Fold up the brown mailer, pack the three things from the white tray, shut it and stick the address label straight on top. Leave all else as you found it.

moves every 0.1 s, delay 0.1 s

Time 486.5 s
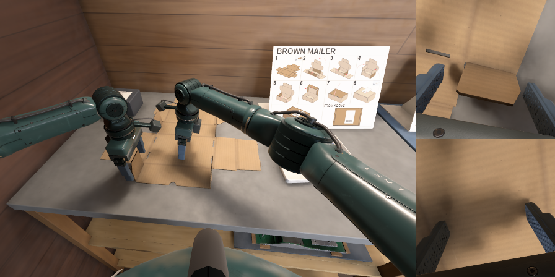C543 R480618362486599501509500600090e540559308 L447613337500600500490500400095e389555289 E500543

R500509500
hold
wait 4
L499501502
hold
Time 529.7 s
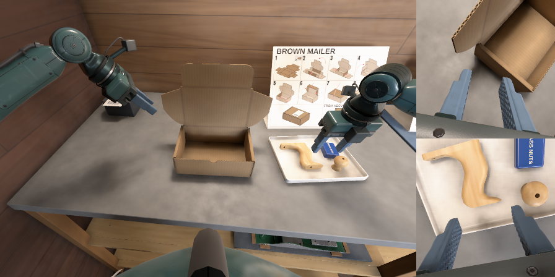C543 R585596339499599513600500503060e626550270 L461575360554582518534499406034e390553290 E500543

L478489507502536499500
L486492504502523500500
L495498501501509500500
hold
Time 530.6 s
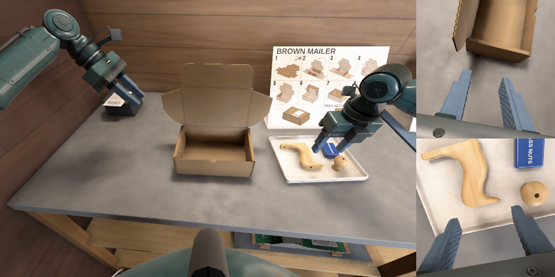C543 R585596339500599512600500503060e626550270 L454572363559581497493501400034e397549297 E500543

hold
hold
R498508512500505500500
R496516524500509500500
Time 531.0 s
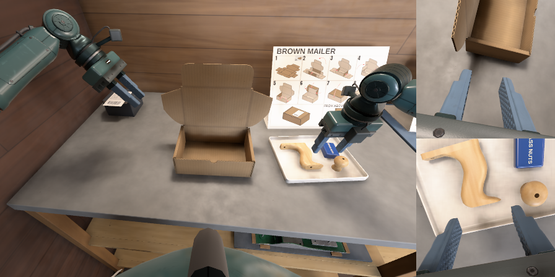C543 R585597339500599512600500502060e626550270 L454572363559581497493501400034e396549297 E500543

R494523528500511500500
R496525524500511500500e487507518 L500501500
R498529515500508500500
R499532507501504500500
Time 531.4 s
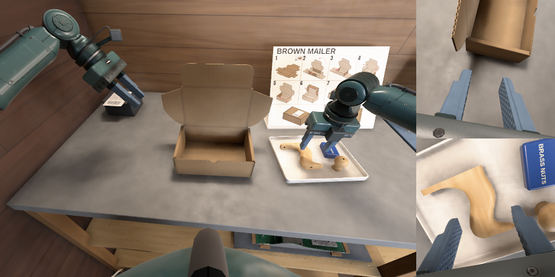C543 R583606350502599512599500487060e620553278 L454572362559581497493501400034e396549296 E500543

R499530502
R500523500
R500513500
hold
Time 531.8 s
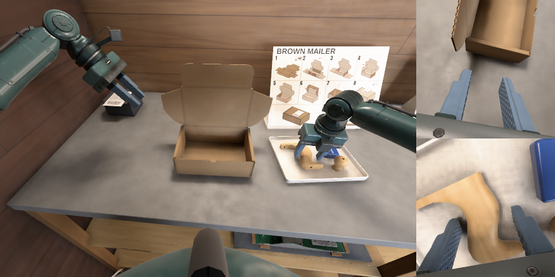C543 R583617351502599512599500485060e619557279 L454572362559581497493501400034e396549296 E500543

hold
R500500500500500500460
R500500500500500500460
R500500500500500500460
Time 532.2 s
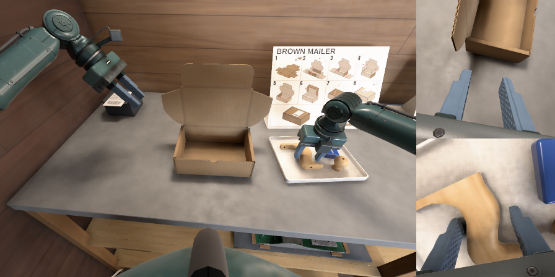C543 R583618351502599513599500485051e619558279 L454572362559581497493501400034e396549296 E500543

R500500499500500500460
R500500499500500500490
R500500500500500500490
R500500500500500500490
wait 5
R499476500
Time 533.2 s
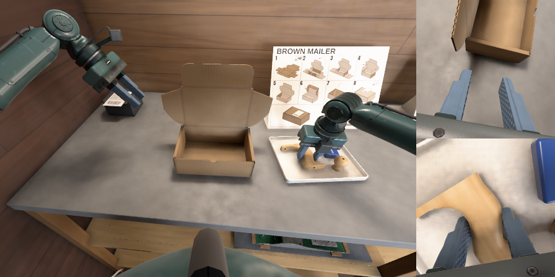C543 R583618350502599513599500485038e619558279 L454572362559581497493501400034e396549296 E500543

R495454500
R481448499500500500500
R464460497 L500500500
R450472497499502500500e482491524
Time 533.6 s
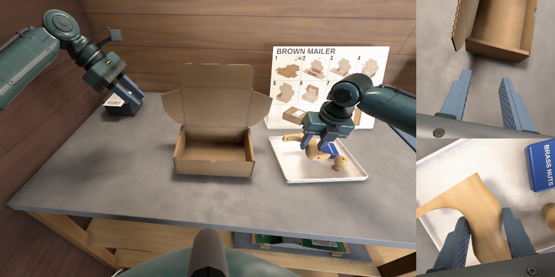C543 R580604350502599513599500485038e619554281 L454572363559581497493501400034e396549297 E500543

R444482496499503500500
R441488495500504500500
R441491495500504500500
R441491496500504500500
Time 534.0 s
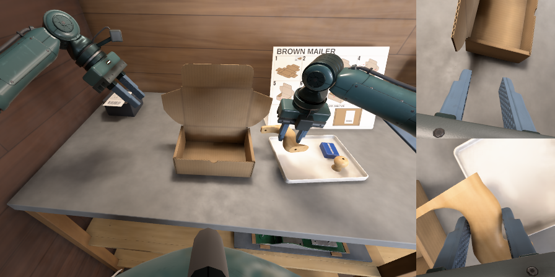C543 R558595349503599512598500481038e610552291 L454572363559581497493501400034e396549296 E500543

R442491496500504500500
R442491496500504501500
R441492496500504501500e457496523
R441495499500505501500e454495521
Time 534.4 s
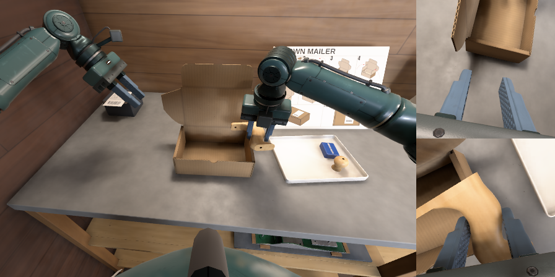C543 R534591347503599512597500475038e594552302 L454572363559581497493501400034e396549296 E500543

R441499502500504500500
R442506508500503500500
R447511511501503500500
R467509508
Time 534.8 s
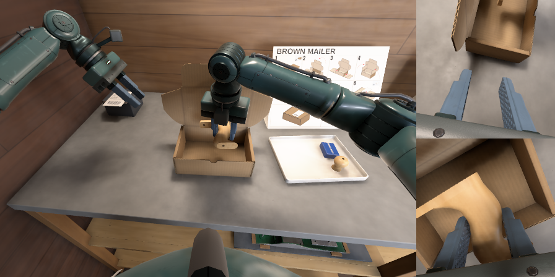C543 R509591348504599511595499470038e573550310 L454572363559581497493501400034e396549296 E500543

R488504503
hold
hold
hold
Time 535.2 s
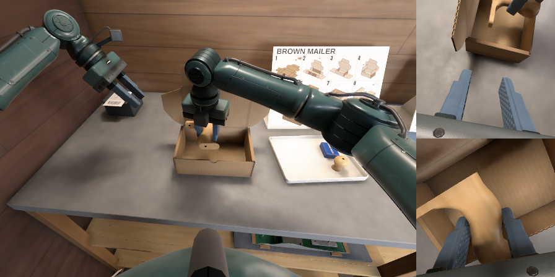C543 R501593350504599512595500468038e564551311 L454572363559581497493501400034e396549296 E500543

hold
R501512507
R502524514
R501533513
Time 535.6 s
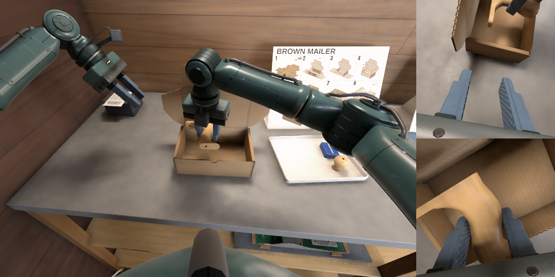C543 R501595351504599512595500468038e564552311 L454572363559581497493501400034e396549297 E500543

R501533508
R500534503e499513497
R500533501
R500528500
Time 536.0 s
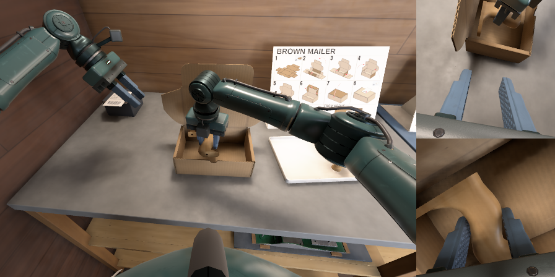C543 R501609355504599512595500468038e563558310 L454572363559581497493501400034e396549296 E500543

R500521500
R500511500
R500504499500500500514
R500500500
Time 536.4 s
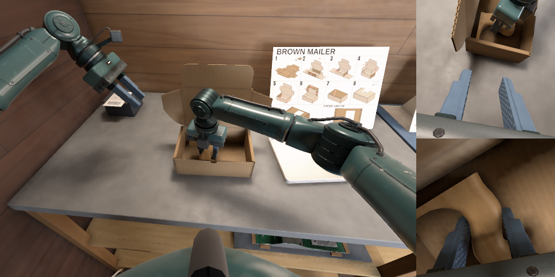C543 R501618355504599512595500468038e562562309 L454572363559581497493501400034e396549296 E500543

hold
hold
hold
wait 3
R500478500
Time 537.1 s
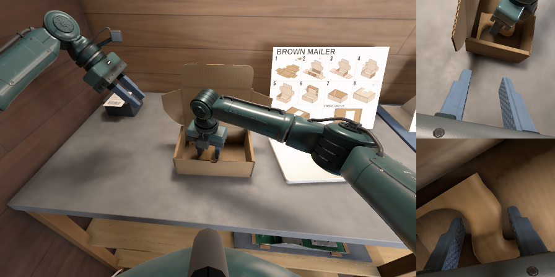C543 R501618355504599512595500468052e562562309 L454572363559581497493501400034e396549296 E500543

R500456500
R500444500
R503447498499500500528e504472505
R517452495
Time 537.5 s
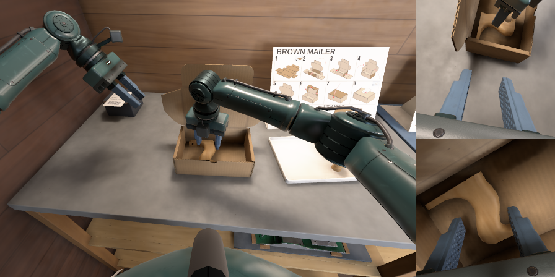C543 R501604355504599512595500468052e563556311 L454572363559581497493501400034e396549296 E500543

R533456492
R542459490500499500500
R543459490e540473493
R542460490500498500500e541461489 Le500500500
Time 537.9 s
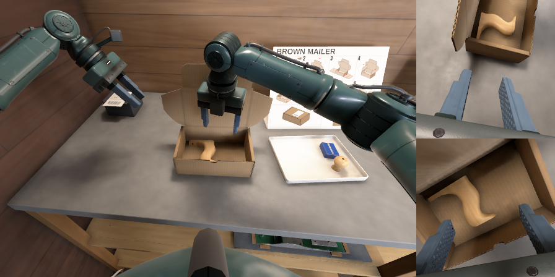C543 R512585352503599512595500468080e574547310 L454572363559581497493501400034e396549296 E500543

R543459490500498499500e540457485
R543459489499497499500e535463483
R543459489499497500500e534466479
R543460490e532470477
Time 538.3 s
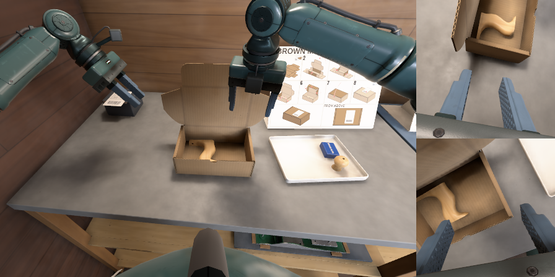C543 R530567348504599512596500472080e590531305 L454572363559581497493501400034e396549296 E500543

R544461492500498500500e529471475
R547465495500497499500e527478475
R551471499499497499500e525483475
R554479505499498500500e523490477
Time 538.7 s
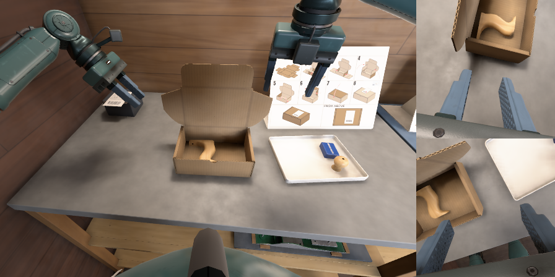C543 R548552344503599513597500475080e603520294 L454572363559581497493501400034e396549296 E500543

R556486510500498500500e520497480
R557494514500498499500e517503484
R557500516500498499500
R555509515500497500500
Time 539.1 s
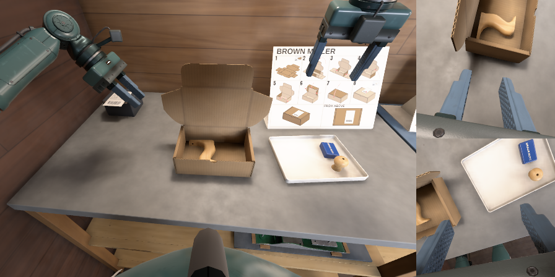C543 R571545348502599512598500479080e611518286 L454572363559581497493501400034e396549296 E500543

R552520512500497500500
R543534506500498499500
R532546500501498499500
R520554495501497499500e517521483
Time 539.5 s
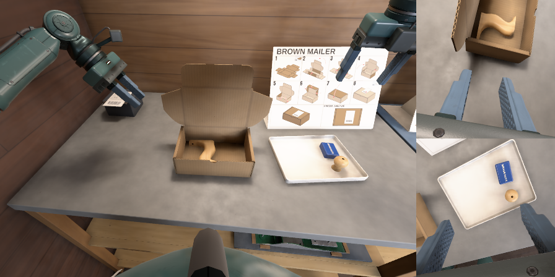C543 R592553352502599512598500482080e617524281 L454572363559581497493501400034e396549296 E500543

R513557492500497500500
R510558491500498500500
R510558491
R510558491500499500500
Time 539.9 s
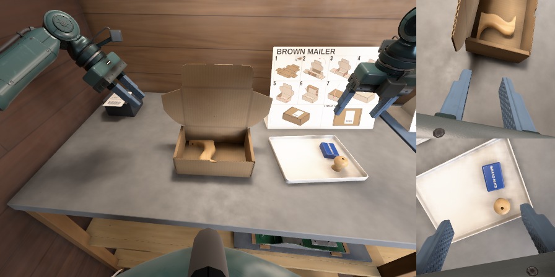C543 R599576350502599512599500486080e624533274 L454572363559581497493501400034e396549296 E500543

R509554491
R505534494
R502512498
R500500500
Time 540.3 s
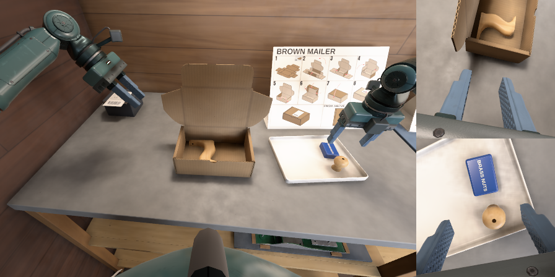C543 R602597346502599512599500487080e627540269 L454572363559581497493501400034e396549296 E500543

hold
hold
hold
R502508512500500500480
R504516523
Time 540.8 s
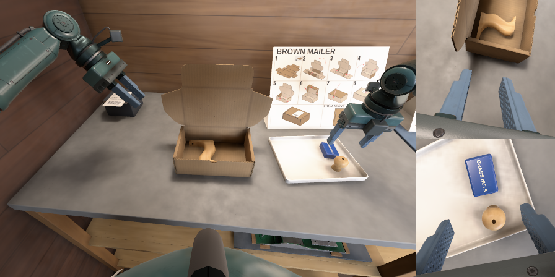C543 R602597346502599512599500487080e627540269 L454572363559581497493501400034e396549296 E500543

R504523527
R504525523
R503530514
R501532507e494509508
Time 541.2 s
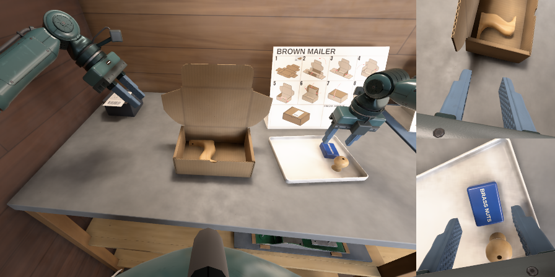C543 R604607356501599512599500487060e622543277 L454572363559581497493501400034e396549296 E500543

R500529502e497507503
R500523501e498507501
R500514500e499505500
hold
